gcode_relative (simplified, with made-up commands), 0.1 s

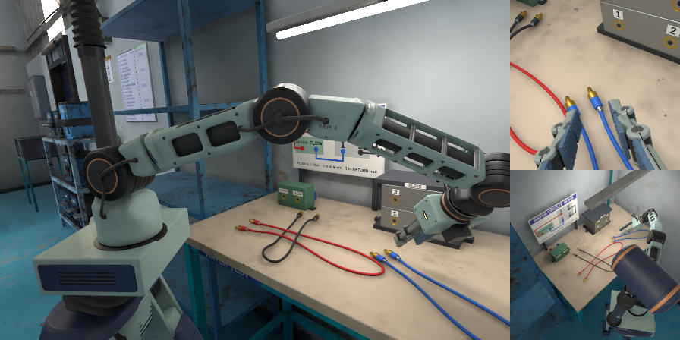R 661 119 90, -15 70 -70, 98 20 0, 37. Camera 382 -559 426, -12 97 -22, 99 11 -6

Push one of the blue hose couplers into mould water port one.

G91 G1 X-1.8 Y10.2 Z-10.0 A0.0 B0.0 C1.0 S31.2
